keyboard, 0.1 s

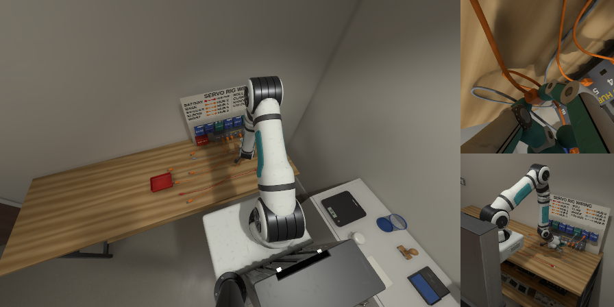R 117 874 639, 11 75 65, 12 -66 74, 38, tips 0 28 100, 14 -4 147, 16 22 108, -15 20 107, -13 -5 146. Camera 950, 0 83 56, 100 0 0

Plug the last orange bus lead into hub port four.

> a12 f1 w19 q6
